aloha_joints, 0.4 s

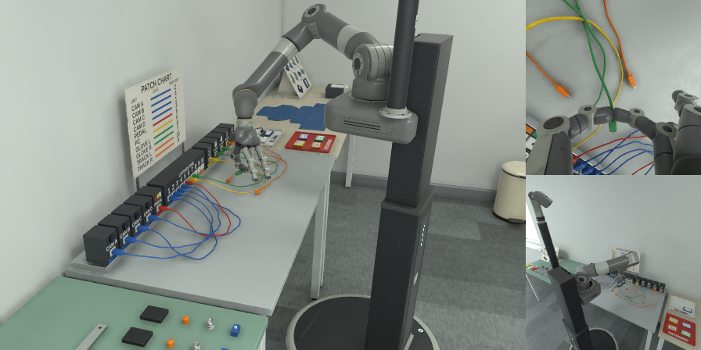R joints 42 73 51 111 -89 51 -117, 513 47 86, -7 13 -99, -92 36 12, 0, tips 0 -14 158, 30 104 172, 0 8 160, -30 105 171. Torso joints 948. Base. Camera -402 1521 820, 45 -80 -40, -87 -50 1
[0.732, 1.277, 0.883, 1.945, -1.556, 0.888, -2.039, 0.00, 0.000, -0.014, 0.158, 0.030, 0.104, 0.172, 0.000, 0.008, 0.160, -0.030, 0.105, 0.171, 0.948, 0.000, 0.000, 0.000]

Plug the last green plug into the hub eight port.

[0.677, 1.292, 0.940, 1.935, -1.545, 0.834, -1.355, 0.00, 0.000, -0.009, 0.156, 0.030, 0.101, 0.174, 0.000, 0.001, 0.156, -0.030, 0.101, 0.173, 0.948, 0.000, 0.000, 0.000]
